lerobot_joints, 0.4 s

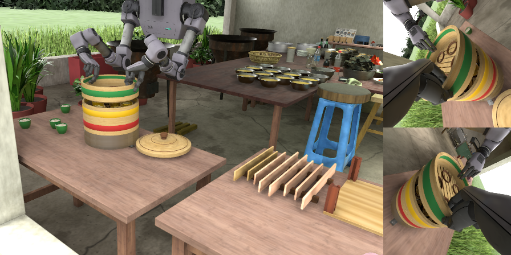R joints 24 -6 106 32 -107 -79, 539 -136 290, 34 0 -94, 0 100 0, 3, tips 15 41 124, 22 59 125, 5 58 125, -12 43 56, -28 40 51. L joints 24 -7 106 31 -108 -79, 538 131 290, 34 0 -94, 0 100 0, 3, tips 15 -38 124, 21 -55 125, 5 -56 125, -12 -43 55, -28 -40 51. Torso joints 527. Base. Camera 1884 1079 711, -85 -40 -35, -44 90 5
{"right_j1.pos": 24.3, "right_j2.pos": -6.3, "right_j3.pos": 106.4, "right_j4.pos": 32.4, "right_j5.pos": -107.5, "right_j6.pos": -78.7, "right_grip.pos": 3, "right_thumb_x.pos": 14.9, "right_thumb_y.pos": 41.0, "right_thumb_z.pos": 123.6, "right_index_x.pos": 21.5, "right_index_y.pos": 58.9, "right_index_z.pos": 124.9, "right_middle_x.pos": 5.0, "right_middle_y.pos": 58.4, "right_middle_z.pos": 124.5, "right_ring_x.pos": -11.8, "right_ring_y.pos": 42.8, "right_ring_z.pos": 55.6, "right_little_x.pos": -27.7, "right_little_y.pos": 40.0, "right_little_z.pos": 51.0, "left_j1.pos": 24.3, "left_j2.pos": -7.3, "left_j3.pos": 106.4, "left_j4.pos": 31.5, "left_j5.pos": -107.7, "left_j6.pos": -78.9, "left_grip.pos": 3, "left_thumb_x.pos": 14.9, "left_thumb_y.pos": -37.7, "left_thumb_z.pos": 124.2, "left_index_x.pos": 21.1, "left_index_y.pos": -55.1, "left_index_z.pos": 125.1, "left_middle_x.pos": 5.0, "left_middle_y.pos": -55.8, "left_middle_z.pos": 125.4, "left_ring_x.pos": -11.8, "left_ring_y.pos": -43.0, "left_ring_z.pos": 55.5, "left_little_x.pos": -27.8, "left_little_y.pos": -40.5, "left_little_z.pos": 51.1, "t1.pos": 527.5, "forward.pos": 0.0, "left.pos": 0.0, "turn_left.pos": 0.0}

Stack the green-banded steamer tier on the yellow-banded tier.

{"right_j1.pos": 22.5, "right_j2.pos": -6.4, "right_j3.pos": 105.4, "right_j4.pos": 31.6, "right_j5.pos": -104.7, "right_j6.pos": -81.0, "right_grip.pos": 0, "right_thumb_x.pos": 19.1, "right_thumb_y.pos": 70.6, "right_thumb_z.pos": 107.8, "right_index_x.pos": 20.5, "right_index_y.pos": 42.2, "right_index_z.pos": 118.0, "right_middle_x.pos": 5.0, "right_middle_y.pos": 43.9, "right_middle_z.pos": 117.1, "right_ring_x.pos": -11.6, "right_ring_y.pos": 42.4, "right_ring_z.pos": 55.9, "right_little_x.pos": -27.5, "right_little_y.pos": 40.1, "right_little_z.pos": 50.9, "left_j1.pos": 22.2, "left_j2.pos": -7.0, "left_j3.pos": 105.7, "left_j4.pos": 31.4, "left_j5.pos": -104.8, "left_j6.pos": -80.9, "left_grip.pos": 0, "left_thumb_x.pos": 21.3, "left_thumb_y.pos": -70.6, "left_thumb_z.pos": 107.2, "left_index_x.pos": 20.2, "left_index_y.pos": -38.6, "left_index_z.pos": 117.4, "left_middle_x.pos": 5.0, "left_middle_y.pos": -39.0, "left_middle_z.pos": 116.5, "left_ring_x.pos": -11.6, "left_ring_y.pos": -42.6, "left_ring_z.pos": 55.9, "left_little_x.pos": -27.6, "left_little_y.pos": -40.6, "left_little_z.pos": 51.1, "t1.pos": 527.6, "forward.pos": 0.0, "left.pos": 0.0, "turn_left.pos": 0.0}
